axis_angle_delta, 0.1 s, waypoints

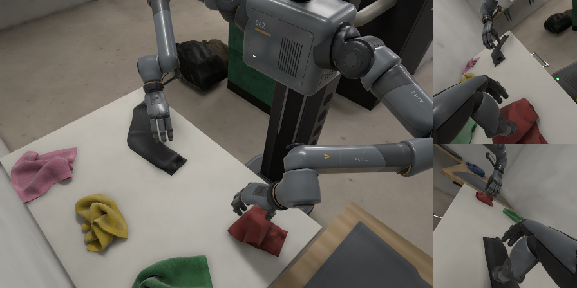R 439 -182 202, 12 21 -97, 52 82 25, 57, tips 17 10 124, 27 83 125, 6 84 125, -16 84 121. L 454 227 203, -1 4 -100, -18 98 4, 51, tips 17 -13 124, 27 -81 125, 6 -81 125, -16 -81 121. Base. Camera 840 459 953, -47 -48 -74, -71 71 0

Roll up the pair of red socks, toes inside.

right position: 0.0 0.0 0.0; rotation: 0.67 -0.51 0.54 0.6; gripper: 5.6; thumb: 0.0 0.0 0.0; index: 0.0 0.1 0.0; ring: 0.0 0.1 0.0
left position: 0.2 -0.9 0.1; rotation: 0.98 0.18 0.00 8.6; gripper: 5.6; thumb: 0.0 0.2 0.0; index: 0.0 -0.2 0.0; middle: 0.0 -0.3 0.0; ring: 0.0 -0.1 0.0
base: 0.0 0.0 0.0
